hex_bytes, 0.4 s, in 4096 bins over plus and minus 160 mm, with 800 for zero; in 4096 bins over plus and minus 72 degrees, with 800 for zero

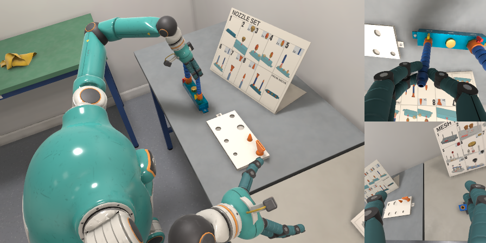R 112 557 299, 69 50 53, 34 42 -84, 126, tips 0 -75 146, 12 74 147, -12 74 147. L -46 714 939, 33 94 4, -36 8 93, 7, tips 0 11 144, 12 -13 146, -12 -13 146. Base. Camera 885, -10 72 69, 99 14 0

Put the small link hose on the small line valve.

8008008008008008000008008008008008008008008008007EF7FE7A3800800800FFF8007FF7F38008008008007FE80C800800800
